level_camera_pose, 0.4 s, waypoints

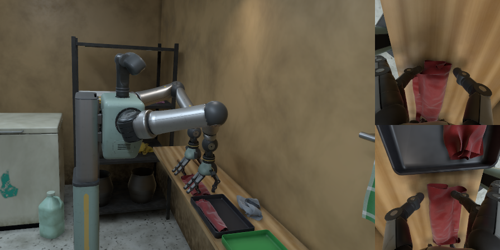R 132 659 1445, 0 100 0, -95 0 -31, 55, tips 0 -38 145, 23 102 130, 0 35 147, -23 101 130. L 64 660 1664, 1 100 0, 95 0 30, 64, tips 0 42 145, 23 -100 131, 0 -39 147, -23 -100 131. Base. Camera 691, 1 23 97, 100 -6 0
R533665611500600500405500469055t500500500i500500500m500500500r500500500 L516665666501600500595500530064t500500500i500500500m500500500r500500500 B500500500

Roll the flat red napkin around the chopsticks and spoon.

R533668611i500502499m500501500r500502499 L516668666501600500595500530064t500499500i500497497r500497497
